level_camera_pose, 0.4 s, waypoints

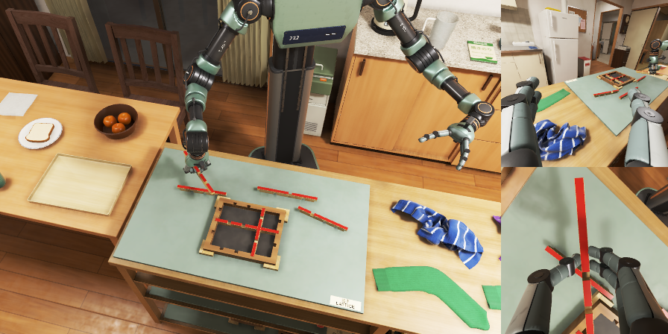R -207 1187 893, -13 96 24, 86 -1 52, 6, tips 0 -11 145, 12 12 147, -12 12 146. L 651 1008 832, -75 11 -65, -66 -1 75, 126, tips 0 75 145, 12 -74 147, -12 -74 147. Base. Camera 1290, 0 80 61, 100 0 0
R448797473487596524586499552006t500500500i500500500m500500500 L663752458425511435434499575126t500500500i500500500m500500500 B500500500

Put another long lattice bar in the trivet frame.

R462797462503596527600499493000t500528484i500477488m500477489
